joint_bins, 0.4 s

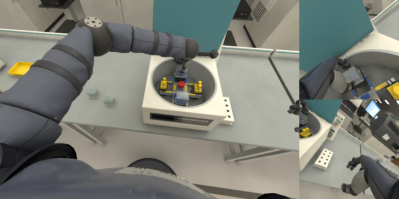R joints 123 110 -114 135 65 -72 37, 374 -422 280, 0 0 -100, 99 -15 0, 50, tips 15 14 124, 24 78 125, 6 80 125, -10 41 66, -22 39 59. L joints 90 4 -108 72 57 -65 87, 636 -51 179, 1 -1 -100, -100 -7 -1, 34, tips 14 -22 124, 23 -71 125, 7 -71 125, -10 -43 56, -22 -42 50. Torso joints 750. Base. Camera 115 14 666, 52 11 -85, 21 -98 0

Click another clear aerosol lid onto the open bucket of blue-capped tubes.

128 127 127 127 128 128 128 133 128 128 128 128 128 128 128 128 128 128 128 128 128 128 128 124 126 127 123 126 131 128 50 128 128 128 128 128 128 128 128 128 128 128 128 128 128 128 128 128 128 128
